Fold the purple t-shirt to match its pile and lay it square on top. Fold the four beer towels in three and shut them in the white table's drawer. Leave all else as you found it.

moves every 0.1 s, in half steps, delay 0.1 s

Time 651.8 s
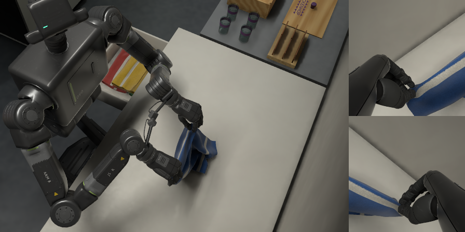C560 R515823377522597491589476462000t517536625i522550625m507550626r488547621l473549609e429816343 L533823423522597491410523538001t516464625i522448626m501450627r487453622l473451609e498828501

R492490503
hold
hold
hold
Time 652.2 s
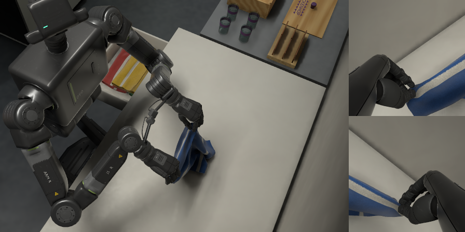C560 R514821377522597490589475461000t517536625i522550625m507550626r488547621l473549609e429816343 L533821423522597490411524539001t517464625i522448626m501450627r487453622l473451609e499828500

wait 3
R500488500500500498500 L500488500500502496500e510494501
R500478500500502496500 L502478498e516490497
R500466498497502494500 L504466496497502494500
R500456498495502492500 L507454493495504492500
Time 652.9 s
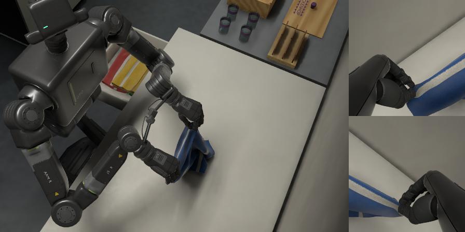C560 R514819377523597490588474460000t517536625i522550625m507550626r488547621l473549609e430816343 L533820422524597490412526539001t517464625i522448626m501450627r487453622l473451609e501827500

R500444496495504490500 L509442493495506490500
R500434496495504490500 L509434491495504488500
R502430496495504490500 L509430491495504488500
R502430496495504490500e532470493 L509430493495504488500
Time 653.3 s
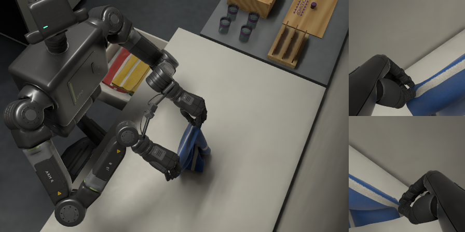C560 R515809376529595486585468459000t517536625i522550625m507550627r488547621l473549609e434813343 L536809421529595486415533541001t517464625i522447626m501450627r487453622l473451609e505823496

R502430496495502488500 L507430493493502489500
R502428498493502489500 L506430495493502489500
R502428498493500489500 L506428495495500488500
R504430498495500488500 L506428495495500490500t503463482e532460471
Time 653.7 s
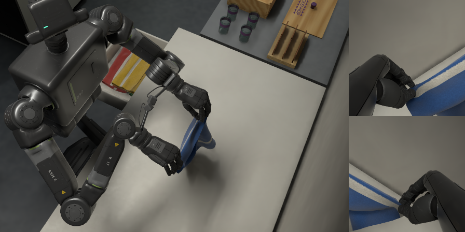C560 R516794374536592482582460459000t517537625i522550625m507550627r488547621l473549609e441806342 L538794419537591481419541541000t517464625i522447626m501450627r487453622l473451609e511818491

R504430496495500490500 L506428495495500490500
R504428496495500490500 L504428496495500488500
R504428498495500490500 L502428498495500488500
R502430498495500488500e524458496 L502430498493500491500
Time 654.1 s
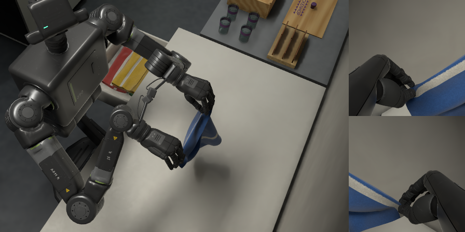C560 R517779373543588479579452461000t517537624i522550625m508550627r488547621l473549609e447800341 L540779417543588479422548540000t517464625i522447626m501450627r487453622l473451609e517809484

R502438498495500490500 L502438498495500490500
R502446498495500492500 L500446498497500492500
R502460500497500494500 L500460500497500494500
R502470500498500496500 L500470502498500496500
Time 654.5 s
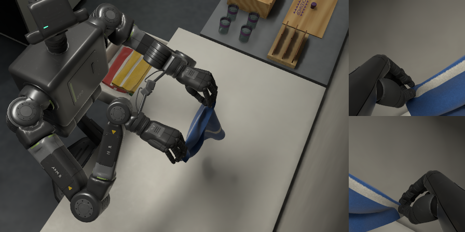C560 R519767373548584476575446462000t517537624i522550625m508550627r488547621l473549609e452792341 L541767417549584476425555538000t517463625i522447626m501450627r487453622l473451609e521802479

R500484500 L498484502
hold
R496498502500500498500
hold
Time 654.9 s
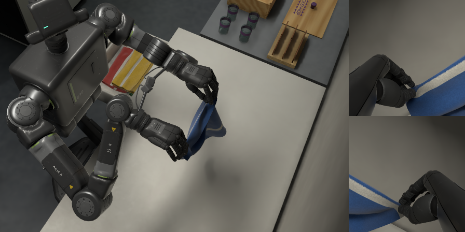C560 R519763372549583475575445463000t517537624i522550625m508550627r488547621l473549609e453790341 L541763417550583475426556538000t517463625i522447626m501450627r487453622l473451609e522799478

hold
hold
hold
hold
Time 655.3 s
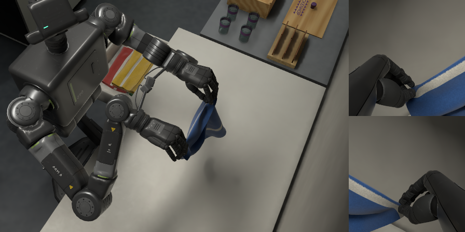C560 R519763372550583475574444463000t517537624i522550625m508550627r488547621l473549609e453790341 L541763417550583475426556538000t517463625i522447626m501450627r487453622l473451609e522799478

hold
R498498500
hold
hold
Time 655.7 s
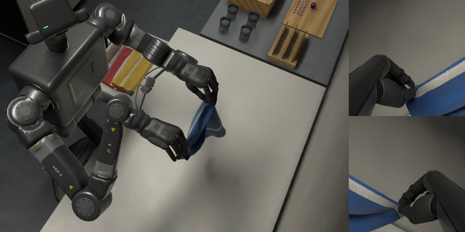C560 R519763372550583475574444463000t517537624i522550625m508550627r488547621l473549609e453790341 L541763417550583475426556538000t517463625i522447626m501450627r487453622l473451609e522799478

hold
hold
hold
hold
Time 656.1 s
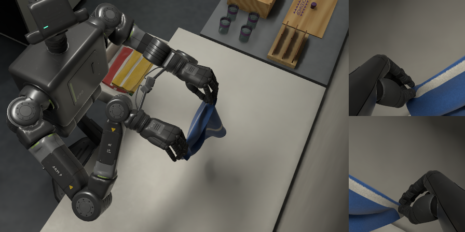C560 R519763372550583475574444463000t517537624i522550625m508550627r488547621l473549609e453790341 L541763417550583475426556538000t517463625i522447626m501450627r487453622l473451609e522799478

hold
hold
hold
hold
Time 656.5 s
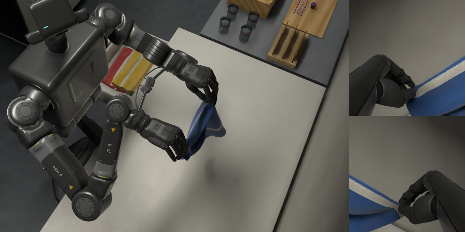C560 R519763372550583475574444463000t517537624i522550625m508550627r488547621l473549609e453790341 L541763417550583475426556537000t517463625i522447626m501450627r487453622l473451609e522799478

hold
R502498500 L502502500
R508496499 L508508497
R514496497 L513514493500500502500
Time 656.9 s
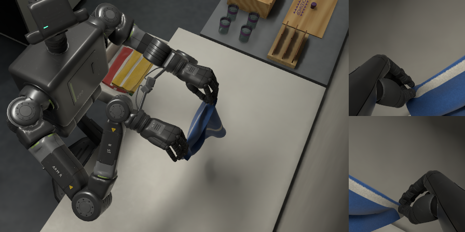C560 R520763372550583475574444463000t517537624i522550625m508550627r488547621l473549609e453790341 L541763416550583475426556538000t517463625i522447626m501450627r487453622l473451609e522800478

R520496494 L519518490
R524496494 L523524488500500504500
R528494494 L527528488
R530494493 L527530486502500504500
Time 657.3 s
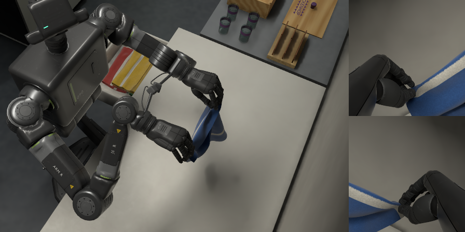C560 R524762371550583475574444463000t517537624i522550625m508550627r488547621l473549609e453790341 L546768414548584476425554538000t517463625i522447626m501450627r487453622l473451609e520802480

R530494495 L527532486
R528496496 L525532488500502504500
R526496496 L525534488500500504500
R526496498 L523532488502500504500
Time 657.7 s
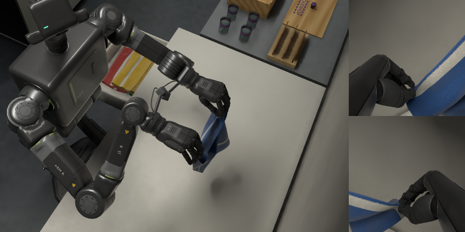C560 R531762369550583475574444463000t517537624i522550625m508550627r488547621l473549609e455789343 L552775411546586476423551539000t517463625i522447626m501450627r487453622l473451609e519806482

R526496498 L521534488e495510512
R526498498 L521534488500500502500
R526498500 L521536486500500504500
R526498502500500500500 L519536484502500504500
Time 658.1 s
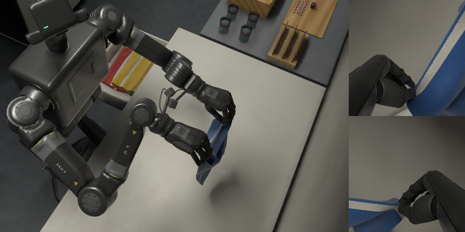C560 R537762369550583475574444463000t517537624i522550625m508550627r488547621l473549609e457788344 L557783408544587478422549539000t517463625i522447626m501450627r487453622l473451609e517809484

R526496502 L517536482502500504500
R524496502500500500500e511488507 L517536482
R522496502e510486505 L515536485502500502500
R518496502500500500500 L511534487502500504500
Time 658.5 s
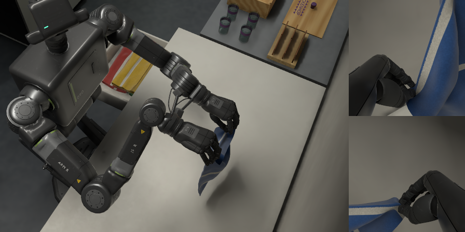C560 R543762369549583475575445463000t517537624i522550625m508550627r488547621l473549609e459786346 L561791404541589479421547540000t517463625i522447626m501450627r487453622l473451609e515811484

R516496503 L509530489
R512494503500500500500 L507522491
R506494501 L504516496
L502510498
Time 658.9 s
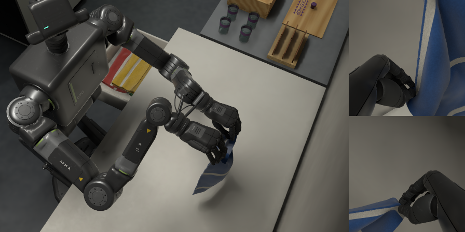C560 R547762370549584475575446463000t517537624i522550625m507550627r488547621l473549609e461785347 L563797402540589479420545540000t517463625i522447626m501450627r487453622l473451609e514813483

L500506502502500502500
hold
hold
hold
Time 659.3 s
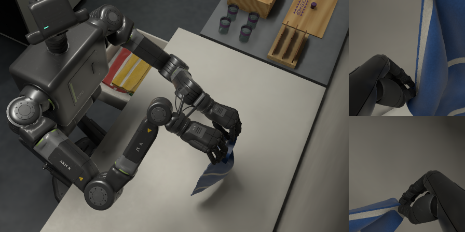C560 R547762370549584475575446463000t517537624i522550625m507550627r488547621l473549609e461785348 L563797401539590479420544541000t517463625i522447626m501450627r487453622l473451609e514813483

hold
hold
hold
R496492498
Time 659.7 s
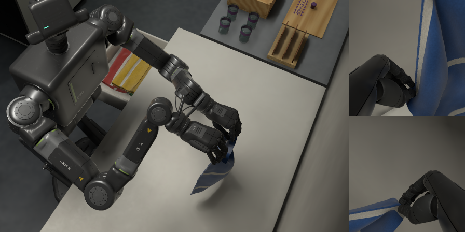C560 R547762370549584475575446463000t517537624i522550625m507550627r488547621l473549609e461785348 L563797401539590479420544541000t517463625i522447626m501450627r487453622l473451609e514813483

hold
hold
hold
hold
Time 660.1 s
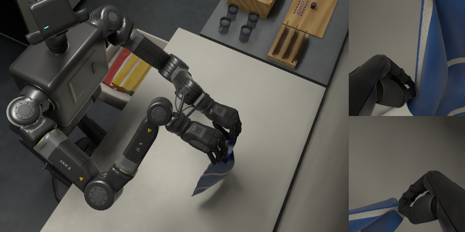C560 R547762370549584475575446463000t517537624i522550625m507550627r488547621l473549609e461785348 L563797401539590479420544541000t517463625i522447626m501450627r487453622l473451609e514813483

hold
hold
hold
hold
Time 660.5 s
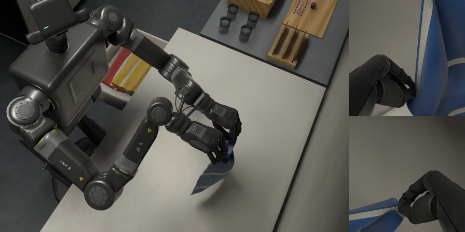C560 R547762370549584475575446463000t517537624i522550625m508550627r488547621l473549609e461785348 L563797401539590479420544541000t517463625i522447626m501450627r487453622l473451609e514813483

hold
hold
R504498496 L506504499
R511504493502500500500 L514508497
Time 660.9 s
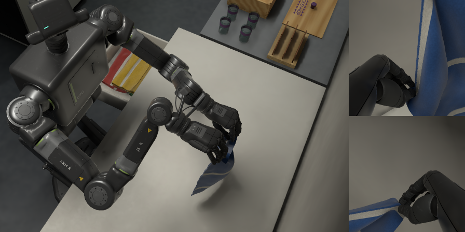C560 R547762370549584475575446463000t517537624i522550625m508550627r488547621l473549609e461785348 L563797401539590479420544541000t517463625i522447626m501450627r487453622l473451609e514813483

R517510490502502502500 L520514494502498500500
R521516492502502502500 L522518494502498502500
R520524494502500502500 L518524494
R512530497502500504500 L512528497502500502500
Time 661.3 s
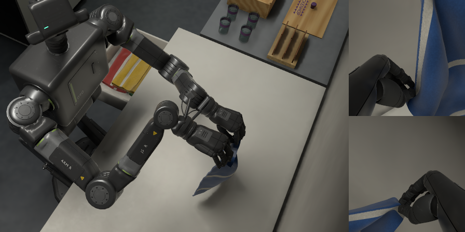C560 R552766369547585476576447461000t517537624i522550625m508550627r488547621l473549609e462786349 L567801400538590480419543540000t517464625i522447626m501450627r487453622l473451609e514813482

R496534502 L496534502502500502500
R483534508502500502500 L483536510502500502500
R469530513502500502500 L471532515502500502500e488516521
R463524517 L466526519
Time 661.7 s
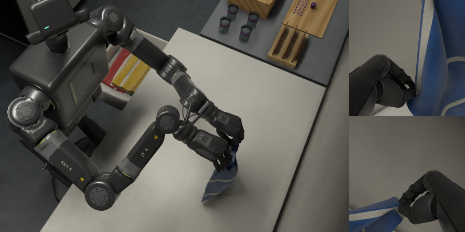C560 R551774369545586478577450461000t517537624i522550625m507550627r488547621l473549609e460790349 L566808400537591482419541541000t517464625i522447626m501450627r487453622l473451609e512816484

R460518520500500502500 L462518521502500502500
R458514522500500504500 L458516522
R456510522 L458512522502500502500
R456510522502500502500e492508495 L458512522502500504500
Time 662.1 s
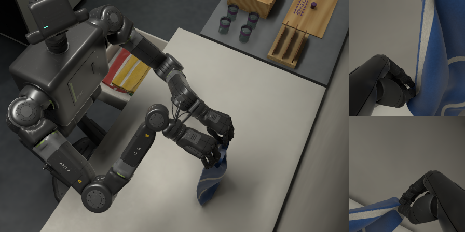C560 R543778374544587478578451461000t517537624i522550625m507550627r488547621l473549609e457795349 L558812404536592482418540541000t517464625i522447626m501450627r487453622l473451609e509819489

R456510522502500504500 L458512522
R460508522 L458512522502500504500
R464508519502500504500 L464510519
R469508515502500504500 L471508515502500504500
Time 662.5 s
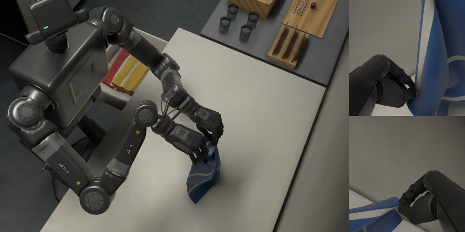C560 R534781378543588479578452460000t517537624i522550625m507550627r488547621l473549609e456797348 L549815409534593483417538542000t517464625i522447626m501450627r487453622l473451609e506823492

R477506510 L477508512
R483502508500500502500 L483504508
R488500505 L490502505
L496500502
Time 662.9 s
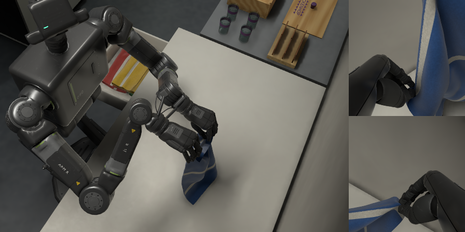C560 R530782380541589480579454460000t517537624i522550625m507550627r488547621l473549609e455799348 L545816411532593484417536542000t517464625i522447626m501450627r487453622l473451609e504825494

hold
hold
hold
R498496500
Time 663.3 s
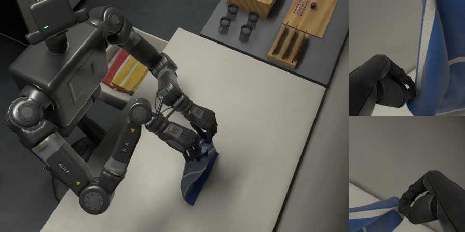C560 R530783380541589480579454460000t517537624i522550625m507550627r488547621l473549609e455799348 L545816411532593484417536542000t517464625i522447626m501450627r487453622l473451609e503825494

hold
hold
hold
hold
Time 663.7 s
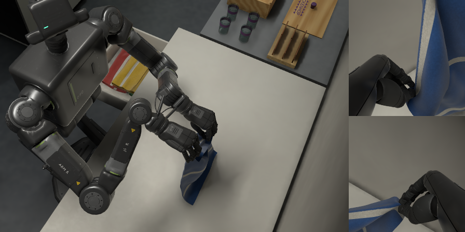C560 R530782380541589480579454460000t517537624i522550625m507550627r488547621l473549609e455799348 L545816411532593484417536542000t517464625i522447626m501450627r487453622l473451609e503825494

hold
hold
R492502503500500502500 L492504505500500502500
R487508507 L487510507
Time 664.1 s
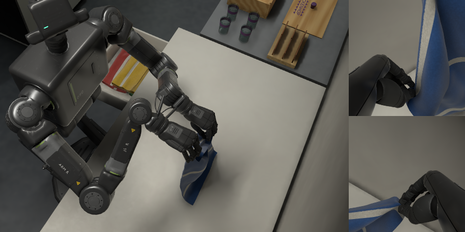C560 R530783380541589480579454460000t517537624i522550625m507550627r488547621l473549609e455799348 L545816411532593484417536542000t517464625i522447626m501450627r487453622l473451609e503825494

R479516512502500502500 L479518510502500502500
R473522512502500504500 L473522512502500504500e489506515
R467530515503500506500 L467530515503500506500
R463534517503500506500 L463534517503500506500
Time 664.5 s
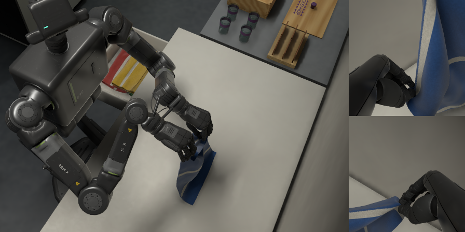C560 R526787382539590481580457459000t517537624i522550625m507550627r488547621l473549609e453801349 L541821413530594485416533542000t517464625i522447626m501450627r487453622l473451609e501827496

R462540519503500508500 L462538519505500508500
R462540521503500508500 L464538519505500508500
R462540519505500508500 L463538517505500506500
R463540517505500508500 L465540517503500506500
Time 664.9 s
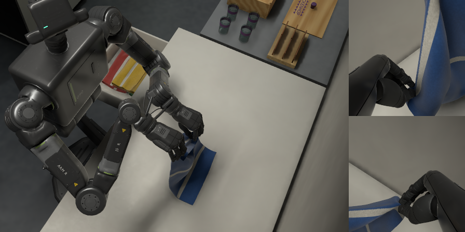C560 R518796386534592483582462458000t517537624i522550625m507550627r488547621l473549609e450806350 L533829417525596488414528543000t517464625i522447626m501450626r487453622l473451609e496830501

R463542517505500508500e478522500 L467540517503500508500
R463544517505500508500 L469542517505500508500
R463544513505500510500 L469542515505500508500
R465544511503500510500 L469542513505500510500
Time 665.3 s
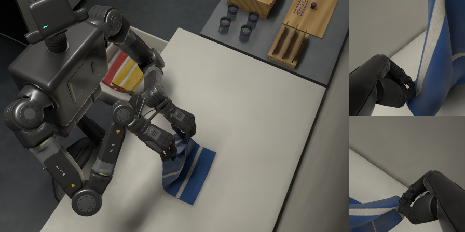C560 R510805390529595486584468457000t517537625i522550625m507550626r488547621l473549609e445812350 L526838420520597490413523544000t517464625i522447626m501450626r487453622l473451609e491833505

R465544511503500510500 L473538512505500508500
R465544511505500510500 L477536512505500508500e488504519
R467546511505500508500 L479530512503500506500t503463481
R469548509505500508500 L479526512503500506500
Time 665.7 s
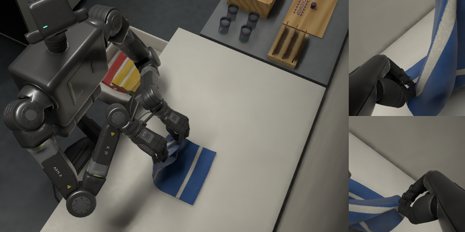C560 R503815392523597488586474456000t517537625i522550625m507550626r488547621l473549609e439817351 L521846423515599493412516544000t517464625i522447626m502451626r487453622l473451609e486834509

R468546507505500510500 L481522510503500506500
R468546505505500510500 L485518507503500506500
R466550501505500510500e457514490 L485518507503500506500
R466550499505500508500 L486516505502500504500
